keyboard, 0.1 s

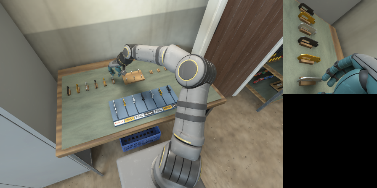R -141 548 566, 0 99 10, -91 -4 41, 20, tips 13 23 104, 20 56 105, 5 56 105. Base. Camera 623, 0 79 61, 100 0 0

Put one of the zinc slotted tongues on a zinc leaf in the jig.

> a3 f1 s1 i1 q4
